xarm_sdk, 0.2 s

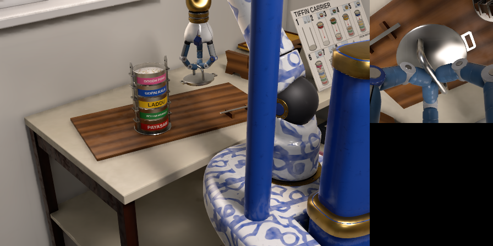R 546 1 1007, 1 1 -100, 83 55 1, 4, tips 0 -8 131, 13 6 133, -6 2 130. Camera -723 571 1531, 82 -34 -46, -39 -92 -3
arm.set_servo_cartesian([545.8, 1.5, 1007.2, 179.5, -0.2, 123.6])
arm.set_gripper_position(21)
arm.move_thumb(0.0, -8.4, 131.0)
arm.move_index(12.6, 6.4, 133.0)
arm.move_middle(-6.4, 2.3, 130.3)

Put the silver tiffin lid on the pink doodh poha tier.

arm.set_servo_cartesian([545.6, 6.6, 1061.0, 179.8, -0.4, 123.5])
arm.set_gripper_position(0)
arm.move_thumb(0.0, -2.3, 126.8)
arm.move_index(-1.2, -2.9, 122.5)
arm.move_middle(3.0, 1.9, 125.2)
